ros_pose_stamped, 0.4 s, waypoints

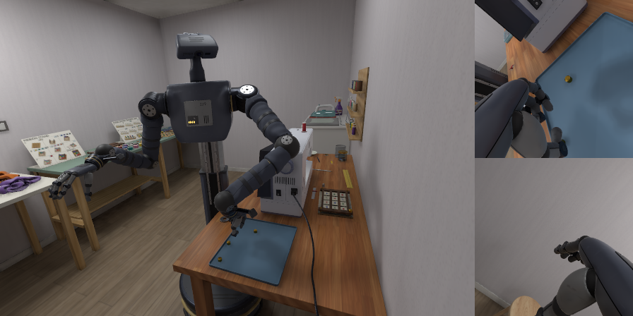R 449 -410 303, 52 -11 -85, 83 -17 53, 96, tips 15 -12 123, 21 106 124, 4 106 125, -13 107 122, -28 104 102. L 353 158 68, -5 -11 -99, 93 -38 0, 15, tips 17 -26 106, 17 -69 107, 6 -44 74, -10 -40 66, -21 -39 59. Base. Camera 1161 228 644, -95 -6 -30, -4 100 -7
right_pose: {position: {x: 0.4492, y: -0.4103, z: 0.3035}, orientation: {x: 0.747, y: 0.606, z: 0.171, w: 0.215}}
right_gripper: {position: 0.0960}
right_thumb: {thumb_x: 0.0150, thumb_y: -0.0121, thumb_z: 0.1230}
right_index: {index_x: 0.0211, index_y: 0.1057, index_z: 0.1242}
right_middle: {middle_x: 0.0040, middle_y: 0.1064, middle_z: 0.1253}
right_ring: {ring_x: -0.0125, ring_y: 0.1068, ring_z: 0.1216}
right_little: {little_x: -0.0282, little_y: 0.1044, little_z: 0.1022}
left_pose: {position: {x: 0.3528, y: 0.1584, z: 0.0678}, orientation: {x: 0.829, y: 0.556, z: -0.052, w: 0.033}}
left_gripper: {position: 0.0153}
left_thumb: {thumb_x: 0.0168, thumb_y: -0.0258, thumb_z: 0.1063}
left_index: {index_x: 0.0173, index_y: -0.0686, index_z: 0.1074}
left_middle: {middle_x: 0.0063, middle_y: -0.0437, middle_z: 0.0739}
left_ring: {ring_x: -0.0100, ring_y: -0.0399, ring_z: 0.0658}
left_little: {little_x: -0.0211, little_y: -0.0389, little_z: 0.0595}
base: {forward: 0.0000, left: 0.0000, turn_left: 0.000}

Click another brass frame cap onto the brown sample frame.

right_pose: {position: {x: 0.4489, y: -0.4100, z: 0.3033}, orientation: {x: 0.746, y: 0.605, z: 0.174, w: 0.218}}
right_thumb: {thumb_x: 0.0149, thumb_y: -0.0120, thumb_z: 0.1231}
right_index: {index_x: 0.0211, index_y: 0.1056, index_z: 0.1243}
right_middle: {middle_x: 0.0039, middle_y: 0.1063, middle_z: 0.1253}
right_ring: {ring_x: -0.0126, ring_y: 0.1067, ring_z: 0.1216}
right_little: {little_x: -0.0282, little_y: 0.1043, little_z: 0.1022}
left_pose: {position: {x: 0.3484, y: 0.1093, z: 0.0285}, orientation: {x: 0.811, y: 0.579, z: -0.065, w: 0.047}}
left_gripper: {position: 0.0157}
left_thumb: {thumb_x: 0.0166, thumb_y: -0.0255, thumb_z: 0.1064}
left_index: {index_x: 0.0173, index_y: -0.0685, index_z: 0.1074}
left_middle: {middle_x: 0.0063, middle_y: -0.0438, middle_z: 0.0740}
left_ring: {ring_x: -0.0101, ring_y: -0.0398, ring_z: 0.0658}
left_little: {little_x: -0.0208, little_y: -0.0389, little_z: 0.0594}
base: {forward: -0.0001, left: 0.0000, turn_left: 0.000}
